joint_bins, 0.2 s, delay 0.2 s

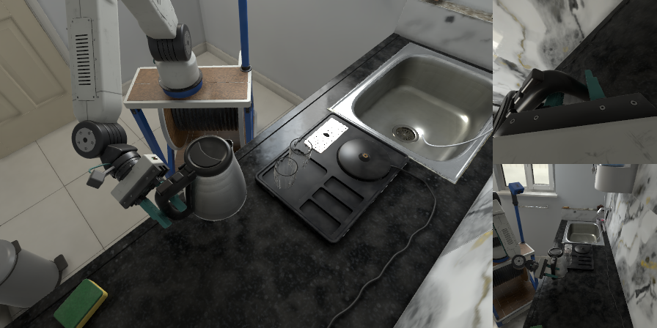R joints 1 25 108 100 48 -97, 929 115 209, 60 71 -36, 52 -69 -51, 38. Camera 1160 292 711, -58 -5 -81, -3 100 -4

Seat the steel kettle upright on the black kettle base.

114 128 125 125 128 132 0
